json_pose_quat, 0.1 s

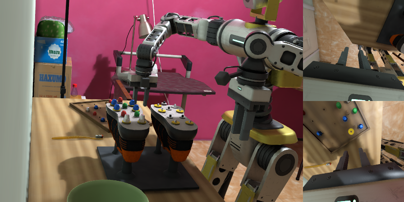R 305 -319 896, 0 1 -100, -99 11 0, 32. L 330 359 1047, 0 0 -100, -14 -99 0, 30. Base. Camera 892 1043 1350, -41 -87 -28, -91 39 12
{"right": {"position": [0.305, -0.319, 0.896], "rotation": [0.003, -0.668, 0.744, 0.003], "gripper": 0.032}, "left": {"position": [0.330, 0.359, 1.047], "rotation": [0.002, 0.998, -0.070, 0.001], "gripper": 0.030}, "base": [0.000, 0.000, 0.000]}

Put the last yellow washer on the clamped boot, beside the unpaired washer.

{"right": {"position": [0.298, -0.355, 0.866], "rotation": [0.000, -0.579, 0.815, -0.001]}}
